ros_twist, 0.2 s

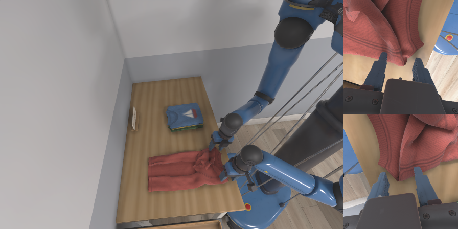R 333 -67 34, 21 -1 -98, 98 -2 21, 47. L 323 95 34, 20 0 -98, -98 1 -20, 47. Base. Camera 563 336 815, -2 -65 -76, -99 11 -6

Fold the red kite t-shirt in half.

right_twist: {linear: {x: 0.000, y: 0.001, z: -0.042}, angular: {x: 0.00, y: 0.00, z: 0.00}}
right_gripper: {position: 0.047}
left_twist: {linear: {x: 0.000, y: -0.001, z: -0.041}, angular: {x: 0.00, y: 0.00, z: 0.00}}
left_gripper: {position: 0.047}
cmd_vel: {linear: {x: 0.000, y: 0.000}, angular: {z: 0.00}}
